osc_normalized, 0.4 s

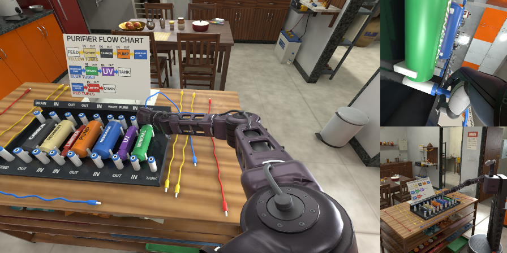R 675 -286 96, 75 -48 -46, 57 81 8, 2, tips 12 28 90, 15 48 91, 6 38 53, -9 36 47, -18 35 43. Base. Head -41 46. Camera 111 -54 615, 53 -45 -72, -65 -76 0

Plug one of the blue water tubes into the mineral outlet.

[-0.004, -0.001, -0.019, 0.000, 0.000, 0.000, 1.00, 0.011, -0.003, 0.000, 0.000, 0.000, 0.000, 0.000, 0.000, 0.000, 0.000, 0.000, 0.000, 0.000, 0.000, 0.000, 0.000, 0.000, 0.000, 0.000, 0.000]
